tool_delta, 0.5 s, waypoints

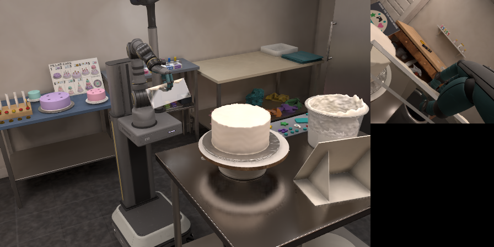R -90 506 1465, 22 93 -30, 54 -37 -76, 0, tips 10 26 105, 18 38 100, 3 40 101. Base. Camera 895, -2 42 91, 100 4 0

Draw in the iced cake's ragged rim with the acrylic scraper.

R500500499500500500499t501515496i498492495m501495497 B501532456
